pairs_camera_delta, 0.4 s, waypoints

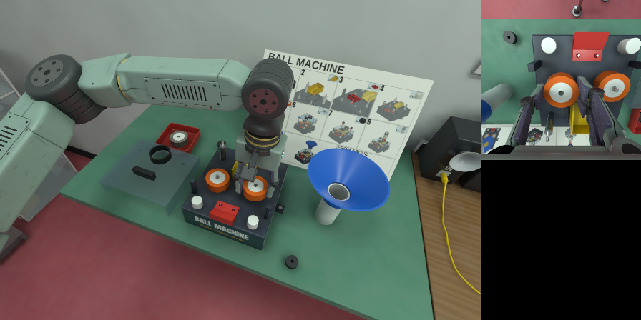R 34 58 542, -3 67 74, -94 -28 21, 54. Base. Camera 556, 3 -67 -75

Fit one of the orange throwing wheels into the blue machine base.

position x=+0 y=+7 z=+7 rotation rx=+0.0 ry=+0.0 rz=+0.0 grip=-9 | base forward=+0 left=+0 turn_left=+0.0
